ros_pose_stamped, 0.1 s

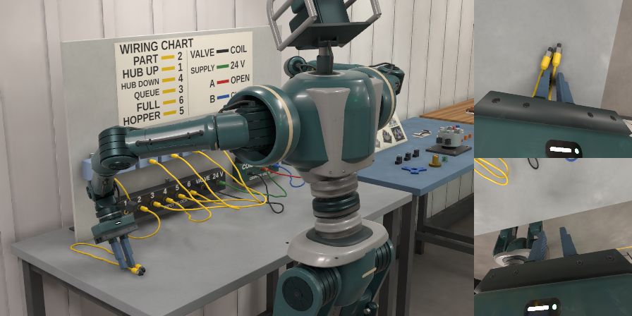R 299 -306 276, -26 0 -97, 1 -100 0, 28. L 410 330 17, -47 1 -88, 3 100 0, 14. Base. Camera -870 1281 723, 66 -71 -26, -73 -68 -1
right_pose: {position: {x: 0.2990, y: -0.3063, z: 0.2764}, orientation: {x: -0.991, y: -0.003, z: 0.132, w: 0.001}}
right_gripper: {position: 0.0275}
left_pose: {position: {x: 0.4102, y: 0.3303, z: 0.0174}, orientation: {x: -0.013, y: -0.970, z: -0.001, w: 0.242}}
left_gripper: {position: 0.0142}
base: {forward: 0.0000, left: 0.0000, turn_left: 0.000}

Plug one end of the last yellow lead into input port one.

right_pose: {position: {x: 0.2988, y: -0.3064, z: 0.2764}, orientation: {x: -0.991, y: -0.003, z: 0.132, w: 0.000}}
left_pose: {position: {x: 0.4101, y: 0.3302, z: 0.0174}, orientation: {x: -0.012, y: -0.970, z: -0.001, w: 0.244}}
left_gripper: {position: 0.0360}
base: {forward: 0.0001, left: 0.0000, turn_left: 0.000}
